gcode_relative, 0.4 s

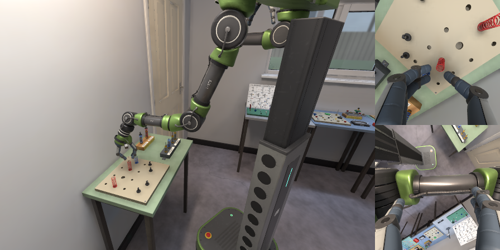R 250 -230 1642, 0 0 -100, 100 0 0, 126, tips 0 -75 146, 12 74 147, -12 74 147. L 488 512 933, -2 -12 -99, 25 96 -12, 25, tips 0 21 146, 12 -20 146, -12 -21 147. Base. Camera -365 775 1537, 70 -57 -43, -63 -78 2

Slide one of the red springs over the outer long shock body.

T1 G91 G1 X-0.1 Y0.1 Z0.0
T2 G91 G1 X-0.7 Y3.3 Z-4.8 A0.0 B0.5 C0.4 S24.7
